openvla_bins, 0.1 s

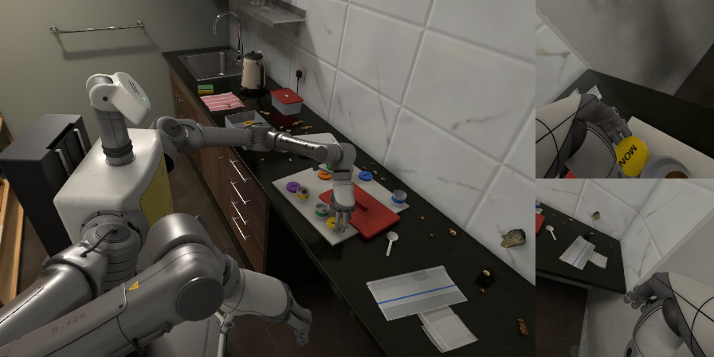R -9 243 566, -4 79 61, 100 3 3, 104, tips 9 -10 133, 25 112 135, 6 113 135, -11 113 131. L 234 149 1160, -4 80 60, -11 -60 79, 50, tips 13 -15 134, 26 -81 135, 7 -82 135, -11 -45 62. Base. Camera 855, 4 -79 -61

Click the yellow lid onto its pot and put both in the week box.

128 128 128 128 128 128 255 128 128 128 128 128 128 128 128 128 128 128 128 128 115 120 132 118 124 86 127 128 128 128 128 128 128 128 128 128 127 127 128 128 128
